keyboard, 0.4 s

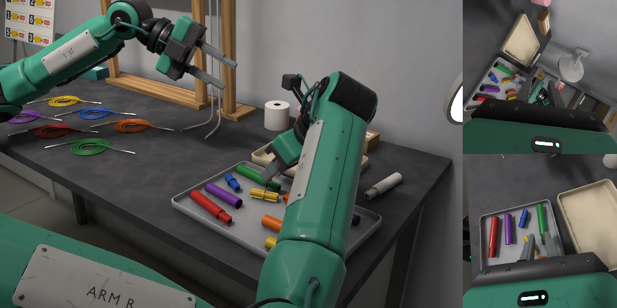R 72 387 701, -42 79 45, 72 0 69, 21. L -14 245 827, 86 46 -22, 48 -87 6, 34. Camera 435, 0 45 89, 100 1 0

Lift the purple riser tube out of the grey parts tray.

R> a59 r7 s36 i6 j6 z7
